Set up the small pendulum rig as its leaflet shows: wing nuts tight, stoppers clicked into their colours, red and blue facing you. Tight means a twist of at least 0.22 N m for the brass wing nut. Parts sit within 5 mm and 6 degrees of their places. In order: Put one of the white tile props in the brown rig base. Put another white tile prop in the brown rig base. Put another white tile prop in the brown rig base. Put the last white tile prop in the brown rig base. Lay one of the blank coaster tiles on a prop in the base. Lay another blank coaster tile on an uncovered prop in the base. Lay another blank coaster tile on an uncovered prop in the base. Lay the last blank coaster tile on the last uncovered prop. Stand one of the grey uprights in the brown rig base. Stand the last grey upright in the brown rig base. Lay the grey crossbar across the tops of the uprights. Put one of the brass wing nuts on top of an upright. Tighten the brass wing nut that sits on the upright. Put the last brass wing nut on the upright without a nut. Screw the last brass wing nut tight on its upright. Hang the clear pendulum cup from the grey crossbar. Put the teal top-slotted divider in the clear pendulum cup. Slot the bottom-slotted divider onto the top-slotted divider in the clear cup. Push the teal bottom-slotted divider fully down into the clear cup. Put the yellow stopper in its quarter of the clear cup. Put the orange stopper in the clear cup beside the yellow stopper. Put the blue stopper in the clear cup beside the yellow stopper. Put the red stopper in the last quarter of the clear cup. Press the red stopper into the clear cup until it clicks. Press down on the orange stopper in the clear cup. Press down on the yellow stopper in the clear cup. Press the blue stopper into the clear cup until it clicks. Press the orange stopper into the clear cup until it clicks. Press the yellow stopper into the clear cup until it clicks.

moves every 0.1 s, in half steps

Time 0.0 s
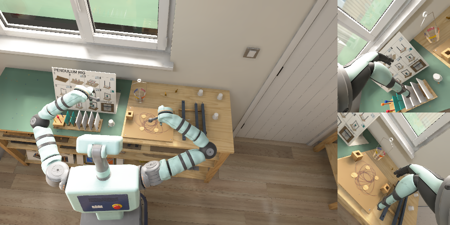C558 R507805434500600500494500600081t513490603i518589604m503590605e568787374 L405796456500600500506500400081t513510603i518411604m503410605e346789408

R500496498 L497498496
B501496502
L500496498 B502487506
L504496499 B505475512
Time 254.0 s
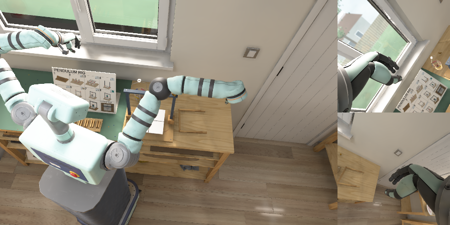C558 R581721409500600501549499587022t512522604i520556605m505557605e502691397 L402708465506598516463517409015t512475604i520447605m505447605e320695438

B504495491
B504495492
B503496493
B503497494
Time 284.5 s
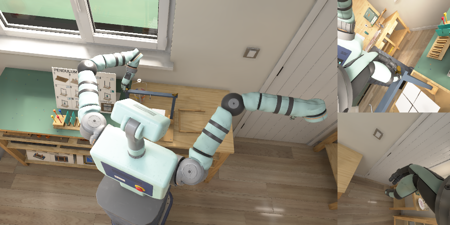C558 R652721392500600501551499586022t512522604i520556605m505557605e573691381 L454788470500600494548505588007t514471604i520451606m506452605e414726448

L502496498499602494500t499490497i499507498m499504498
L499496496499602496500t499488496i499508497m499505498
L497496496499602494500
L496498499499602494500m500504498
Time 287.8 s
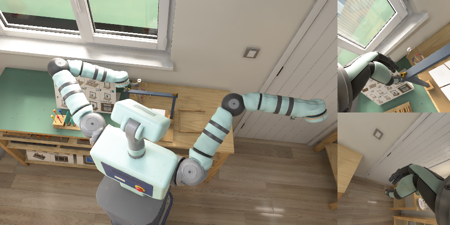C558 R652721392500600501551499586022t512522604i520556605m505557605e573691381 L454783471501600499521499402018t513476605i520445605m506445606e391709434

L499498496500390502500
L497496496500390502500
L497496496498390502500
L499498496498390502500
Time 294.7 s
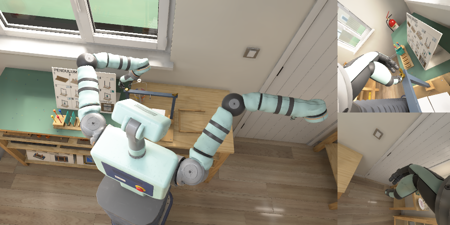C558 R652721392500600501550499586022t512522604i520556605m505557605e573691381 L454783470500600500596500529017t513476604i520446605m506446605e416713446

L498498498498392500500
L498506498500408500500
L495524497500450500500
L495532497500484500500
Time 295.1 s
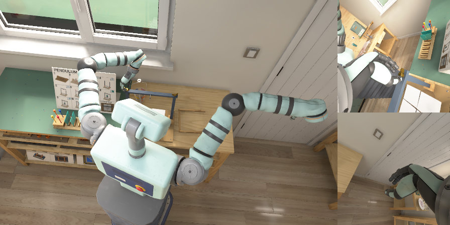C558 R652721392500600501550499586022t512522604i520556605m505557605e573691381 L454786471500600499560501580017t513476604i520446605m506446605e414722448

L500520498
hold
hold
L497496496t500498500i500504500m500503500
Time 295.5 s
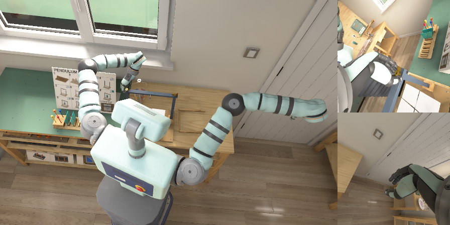C558 R652721392500600501550499586022t512522604i520556605m505557605e573691381 L454788471500600499559501581017t513476604i520446605m506446605e414724448

Lt500496500m500504500
hold
Lt500499500i500501500m499500500
Lt501490497i499506498m499505498
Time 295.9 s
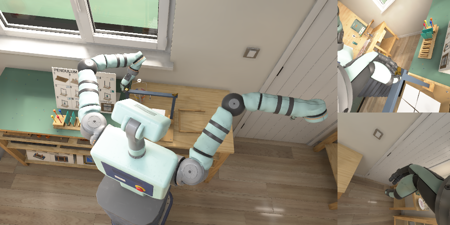C558 R652721392500600501550499586022t512522604i520556605m505557605e573691381 L454788470500600499559500581011t513473604i520449605m506449605e414724448

Lt502483494i498509497m499508497
L500498498500514500500t501488496i499507498m500506498
L500498498500556500500t502487495i499507497m500506497
L500496498502592500500t502486495i499508497m500506497
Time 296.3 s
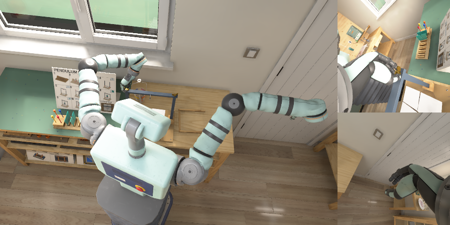C558 R652721392500600501551499586022t512522604i520556605m505557605e573691381 L454788471500600499573500568007t514470603i520451605m505451604e416721448

L499496496502608500500t501485495i498509497m500507497
L499496496500610500500t500485495m500506498e499468492
L498496498500608500500
L496498501500608500500t499487495i499508497
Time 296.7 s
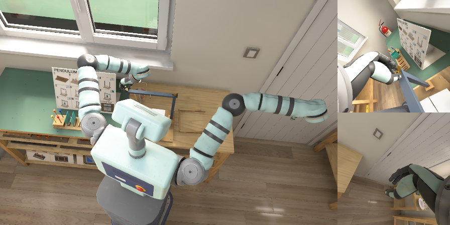C558 R653721392500600501550500586022t512522604i520556605m505557605e573691381 L454788470500600500600500492006t514470604i520451605m505452604e415713446

L498498498500608500500t499490496i499507498m500504498
L498498498500606498500t498493498i499505499m500502499
L498498498500608498500t498495499i499504499m500501500
L498498498500608498500t498496499i499503499
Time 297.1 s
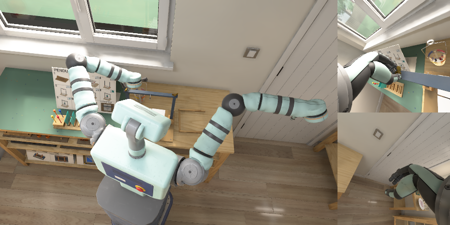C558 R652721392500600501550500586022t512522604i520556605m505557605e573691381 L454788471500600500561500420008t514471604i520451606m506452605e404709441

L498498498500608498500t498498499i500502499m499500500
L498498498500608498500t498498499
L496498499500606498500t498499499i500502499m500499500
L496498499500606498500t499497499m501500500
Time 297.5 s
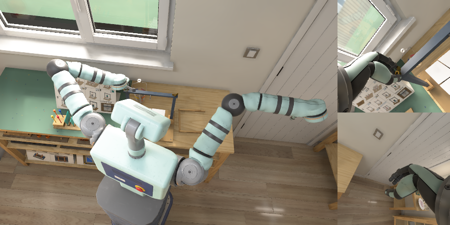C558 R652721392500600501550499586022t512522604i520556605m505557605e573691381 L454788470499600500482499402009t513473604i520451605m505451605e386711430

L498498498498604498500t499492498i499504499m500503499
L498498500498592498500t500488496i499506498m500505498
L499496504499554496500t500486495i499508497m500506497
L499496504501518496500t500488496
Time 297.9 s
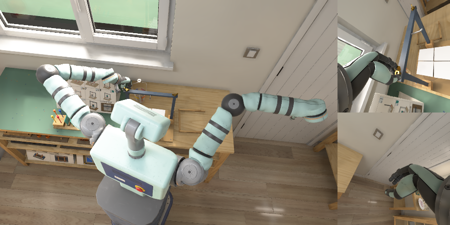C558 R652721392500600501551499586022t512522604i520556605m505557605e573691381 L454788470499600500427499432007t512471604i520451605m505452605e379711424

L500496500500502498500t500491497i499506498m500504498
Lt500494498i499504499m499502499
hold
Lt500495499i499504499m500501500
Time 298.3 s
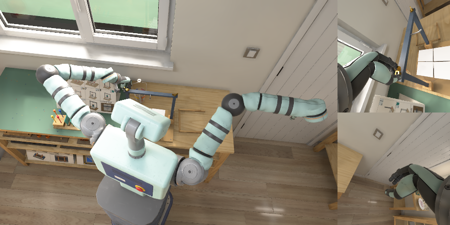C558 R652721392500600501550499586022t512522604i520556605m505557605e573691381 L454788470500600500426500433007t512471604i520451605m505452604e379711424

hold
Lt500498500i499502500m500501500
Lt500499500i500500499m500500499
Lt500501500i500499500m500499500
Li500498500m500498500
Lt500502499i500498500m500498500
Li500498500m500498500
Lt500502500i500498500
Li500497500m500497500
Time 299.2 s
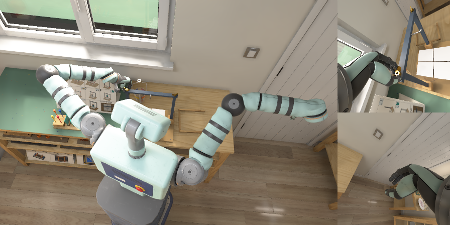C558 R652721392500600501550499586022t512522604i520556605m505557605e573691381 L454788471500600500426500433014t512475604i520447605m505449605e379711424

L500486498
L500468498m500497500
L499466496500478500500
L497482494498436502500
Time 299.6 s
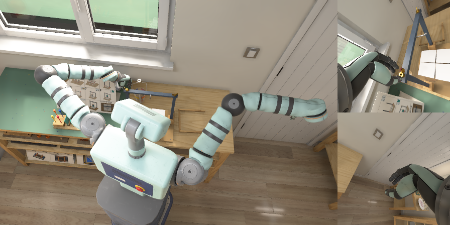C558 R652721392500600501550499586022t512522604i520556605m505557605e573691381 L454784470499600499436499423018t512476604i520445605m505445605e378710423

L500492498500406502500
L502496500502394500500
L502498500502392500500e571484554
L502498500502392502500
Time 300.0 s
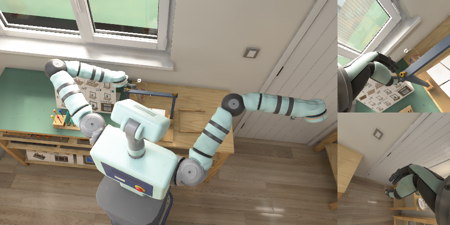C558 R652721392500600501551499586022t512522604i520556605m505557605e573691381 L454783470501600499510499400018t512476604i520445605m505445605e387708431

L502496500503392504500
L502496498501392504500
L499498496500392502500
L499498496500392502500
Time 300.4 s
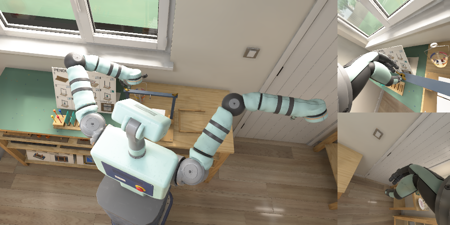C558 R652721392500600501550499586022t512522604i520556605m505557605e573691381 L454783471501600500579499439018t512476604i520445605m505445605e405707441

L499498496500392502500
L497498496500392502500
L497498496498392502500
L500498498498394500500
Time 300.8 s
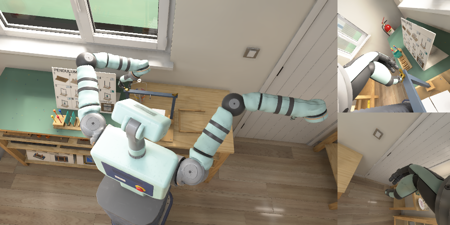C558 R652721392500600501550499586022t512522604i520556605m505557605e573691381 L454783470500600500598500518018t512476604i520445605m505445605e416711446

L500498498500396500500
L498498498500394500500
L495508497500414500500
L495526497500458500500
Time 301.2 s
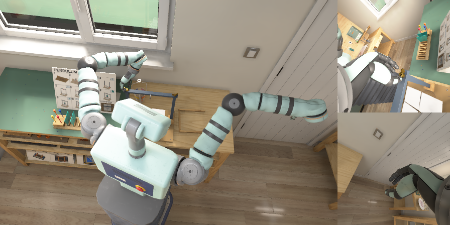C558 R652721392500600501550499586022t512522604i520556605m505557605e573691381 L454785471500600500565500576018t512476604i520445605m505445605e415719448

L498532498
L500516498
hold
hold
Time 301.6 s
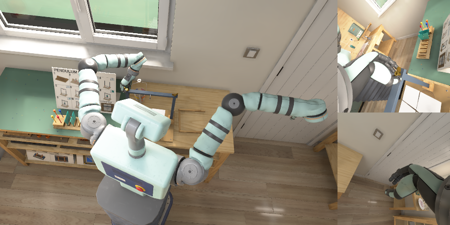C558 R652721392500600501550499586022t512522604i520556605m505557605e573691381 L454789471500600500564500577018t512476604i520445605m505445605e415722448

Lt501496500i500505500m500504500
hold
Lt501498500i500502500m500502500
Lt501492498i499504499m500503499
Lt502482494i498509497m500508497
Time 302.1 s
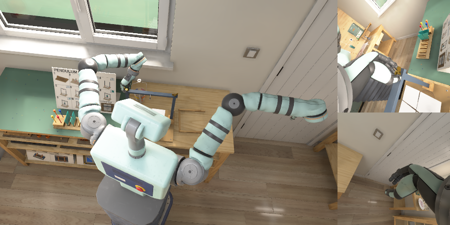C558 R652721392500600501550499586022t512522604i520556605m505557605e573691381 L454788471500600500564500577010t513472604i520449605m505449605e415722448

Lt503474488i497513494m499512494
L499498496500520500500t503477490i498512495m499510495
L499498496500562500500t503480492i498511496
L500496498500594500500t502482492m500509496
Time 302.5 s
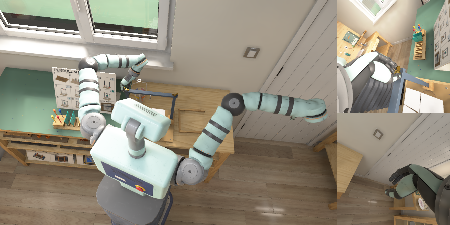C558 R652721392500600500551500586022t512522604i520556605m505557605e573691381 L454789470500600499579500561006t513469604i520450605m505451604e417720448

L498496498500604500500t501488496i499507498m500505499
L498496498502606500500t500491497i499506498m500503499e493470491
L498496498502606500500t499493497i500505498m500502499
L496498499500604500500t499494498i500504499m500501499
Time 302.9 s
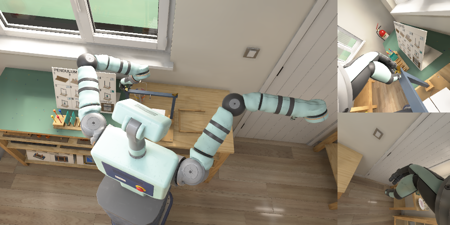C558 R653721392500600501550500586022t512522604i520556605m505557605e573691381 L454788471500600500599500485007t514470604i520450605m505451604e415712446

L496498499498606500500t498496499
L498498498500606498500t499493498i499505499
L498498498500604498500t499491497i499506498m500502499
L498496498500604498500
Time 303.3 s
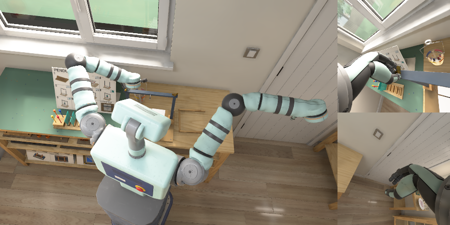C558 R652721392500600501550500586022t512522604i520556605m505557605e573691381 L454789471500600500557500418007t513471604i520450605m505451604e404708441

L498498498500604498500t499492498m500502500
L498498498500604498500i499505499
L496498499500604498500t499493498
L496498499500606498500t499496498i499503499m500501499
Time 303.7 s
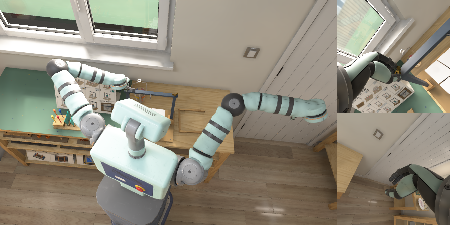C558 R652721392500600501550499586022t512522604i520556605m505557605e573691381 L454789470499600500480499402007t513470604i520450606m505451605e386710430

L496498499498606498500t500499500i500500499m500500499
L498498500497584496500t500501500i500499500m500499500
L499496504499540496500t500502500i500499500m500498500
L501496504502510498500t500502500i500498500m500497501
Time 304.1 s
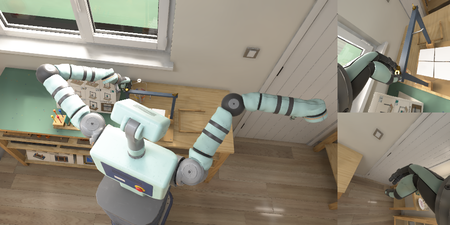C558 R652721392500600501551499586022t512522604i520556605m505557605e573691381 L454788470499600500429499430011t513473604i520448606m505450604e379711424

Lm500497500
Lt500501500i500498500
hold
L497488496
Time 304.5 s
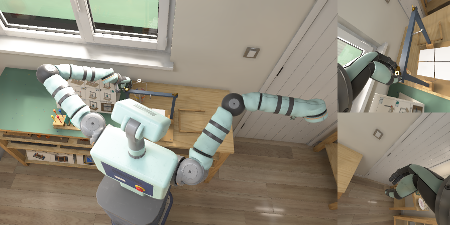C558 R652721392500600501550499586022t512522604i520556605m505557605e573691381 L454788471500600500428500430015t513474604i520446605m505447604e379711424

L498470498t500501500i500499500
L500466498498480500500m500499501
L499480496498436500500t500501500
L500492498500402500500
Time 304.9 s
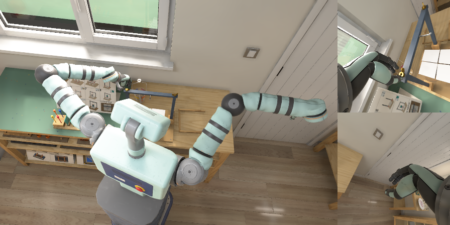C558 R652721392500600501550499586022t512522604i520556605m505557605e573691381 L454784470499600498445498416016t513475604i520446605m505446605e379710424

L502494500502390500500
L502496500502388502500e579482557
L502498500502390502500
L502498498503390504500
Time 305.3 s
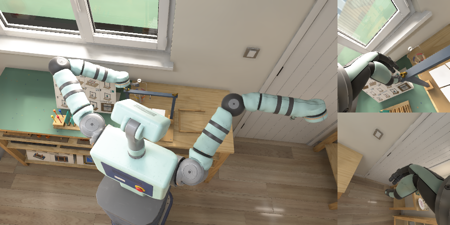C558 R652721392500600501551499586022t512522604i520556605m505557605e573691381 L454783471501600499525499403017t513475604i520446605m505446605e393707434

L500496498501390504500t500501500
L500496498500390502500
L499498496500390502500
L499498496500390502500
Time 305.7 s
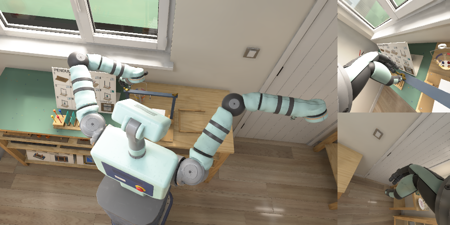C558 R652721392500600501551499586022t512522604i520556605m505557605e573691381 L454783471501600500589499454018t513476604i520446605m505446605e410707443

L499498496498390502500
L498498498498390500500
L498498498500392500500
L498500498500392502500
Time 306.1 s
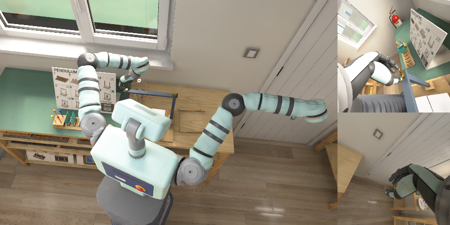C558 R653721392500600501550499586022t512522604i520556605m505557605e573691381 L454783470500600500593500536018t513476604i520446605m505446605e417713446

L498500498500394500500
L497508496500414500500
L495526497500456500500
L496530499
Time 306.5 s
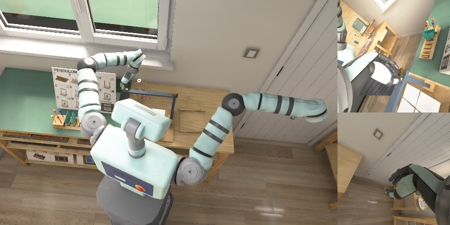C558 R652721392500600501550499586022t512522604i520556605m505557605e573691381 L454786470500600499556501583018t513476604i520445605m505446605e414722448

L500516498
hold
hold
Lt500495500i500504500m500504500
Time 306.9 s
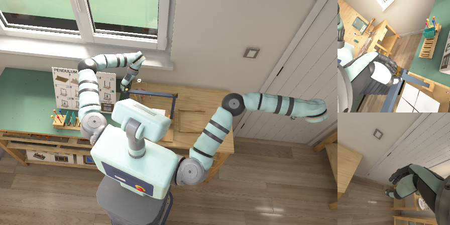C558 R652721392500600501550499586022t512522604i520556605m505557605e573691381 L454789470500600500556500583018t513476604i520446605m505446605e414723448

Lt500492498i499505499m500504499
Lt500499500i500502500m501501500
Lt500496499i500503499m500502499
Lt501486495i499508497m500507497
Lt502482493i498509497m499509496
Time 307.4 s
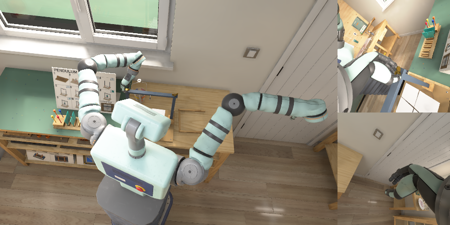C558 R652721392500600501550499586022t512522604i520556605m505557605e573691381 L454789471500600500556500583008t513471604i520450605m505450604e414723448

L498496498500520500500
L498496498500564500500t502484494i499508497
L499496496500598500500i499509497
L499496496500608500500t501485494
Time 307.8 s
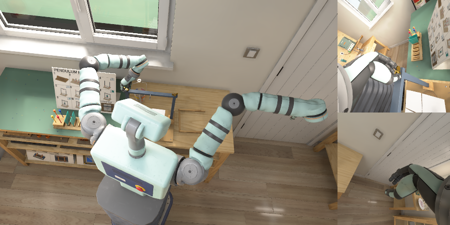C558 R652721392500600500551500586022t512522604i520556605m505557605e573691381 L454789471500600499586500552006t514470603i520450605m504452604e417718448

L497496496500610500500t501484494e499468492
L497496496502608500500
L498496498502608498500t500485494m501505498
L496496499500608498500t500487495i499508497m501504498
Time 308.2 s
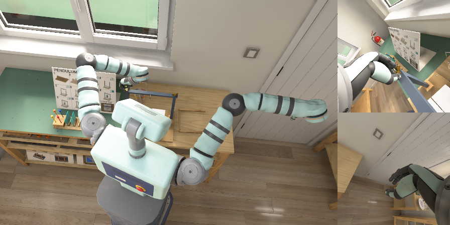C558 R653721392500600501550500586022t512522604i520556605m505557605e573691381 L455789470500600500596500471006t514470603i520450605m505452604e414711445

L496496499500608500500t499488496i499507498m500503499
L496496499500608500500t499490497i499506498
L498496498500606498500t499491497m500502499
L498498498500608498500t499492497i499505498
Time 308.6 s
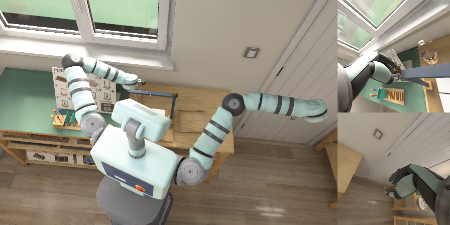C558 R652721392500600501550500586022t512522604i520556605m505557605e573691381 L454789470500600500542500409007t513470604i520450605m505451604e400708439

L496498499500608498500t499494498i499504499m500501500
L496496499500608498500
L498498500500608498500t499491497i499506498m500503499
L498498500498604498500
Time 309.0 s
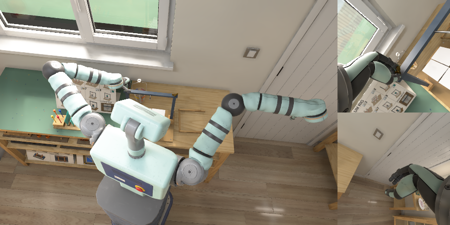C558 R652721392500600501550499586022t512522604i520556605m505557605e573691381 L454789470499600500461499408007t513470604i520450605m505451605e383710428

L498496500499586496500
L498496502499546496500
L498496502500512498500
hold
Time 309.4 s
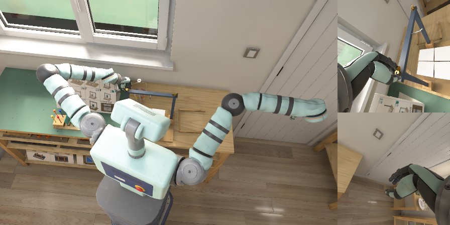C558 R652721393500600500550500586022t512522604i520556605m505557605e573691381 L454789470499600500428500431007t513470604i520450605m505451605e379710424

hold
Lt499495499i500504499m500502500
Lt500499500i500501500m500501500
Lt500501500i500499500m500499500
Lt500501500i499498500m500498500
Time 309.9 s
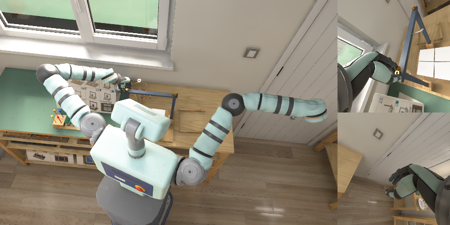C558 R652721392500600501550499586022t512522604i520556605m505557605e573691381 L454789470500600500428500430009t513472604i520449605m505451605e379710424

Lt500502500i500498500m500497500
Li500498500
hold
Lt500501500i500498500m500498500
Lt500502500m500498500
Lm500498500
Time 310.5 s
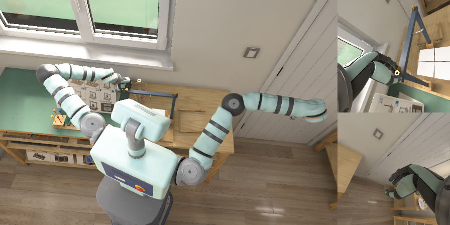C558 R652721392500600501550499586022t512522604i520556605m505557605e573691381 L454789470500600500428500430016t513475604i520446605m505446605e379710424

L500490498
L500472498
L499464496500484500500
L499478496498442500500
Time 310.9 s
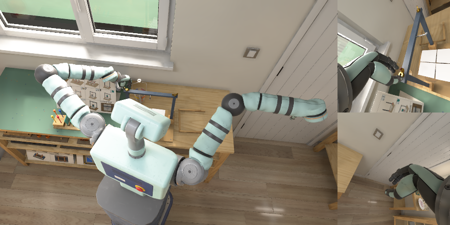C558 R652721392500600501550499586022t512522604i520556605m505557605e573691381 L454784470499600499437499423017t513475604i520446605m505446605e378709423

L500492498500406500500
L502494500502394500500
L502496500502392502500
L502498500502392502500e591478557
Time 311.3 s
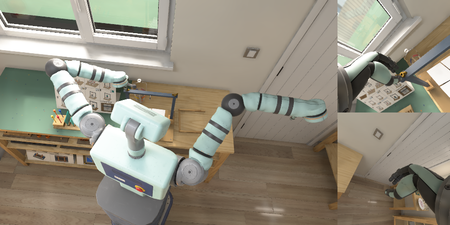C558 R652721392500600501551499586022t512522604i520556605m505557605e573691381 L454784470501600499510499401017t513476604i520446605m505446605e387708431

L502498500502392502500
L500496498501392504500
L499496496500392502500
L499498496500392502500
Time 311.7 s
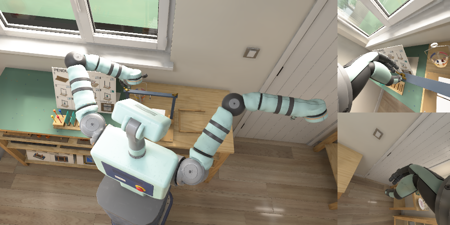C558 R653721392500600501550499586022t512522604i520556605m505557605e573691381 L454783471501600500580499440017t513476604i520446605m505446605e406705441

L497498496498392502500
L498498498498392502500
L500498498500394502500
L500498498500394502500
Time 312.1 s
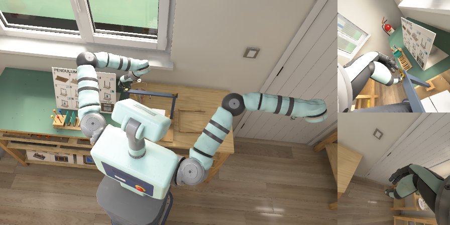C558 R652721392500600501550499586022t512522604i520556605m505557605e573691381 L454783470500600500598500518017t513476604i520446605m505446605e417710445

L500500498500394500500
L498500498500394500500
L495506497500412500500
L495524497500454500500
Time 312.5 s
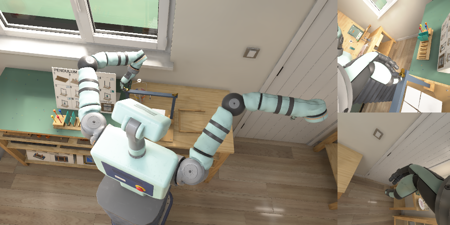C558 R652721392500600501550499586022t512522604i520556605m505557605e573691381 L454785470500600500563500578017t513476604i520446605m505446605e416718447

L498532498
L500518498
hold
hold
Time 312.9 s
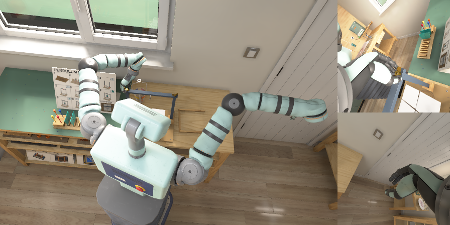C558 R652721392500600501550499586022t512522604i520556605m505557605e573691381 L454789470500600500562500579017t513476604i520446605m505446605e415721448

Lt500496500i500504500m500504500
Lt500493499i500504499m500503499
Lt499500500i500501500m500501500
Lt500498500i500502500m500501500
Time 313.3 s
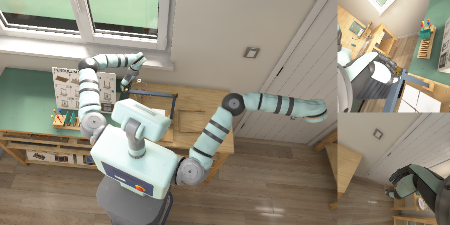C558 R652721392500600501550499586022t512522604i520556605m505557605e573691381 L454789470500600500562500579012t513473604i520448605m505448605e415721448

Lt502485495i499508498m500507498
Lt503473488i498514495m499513494
L498496498500516500500t503477489i498512495
L498496498500558500500t502481492i498510496m500509496
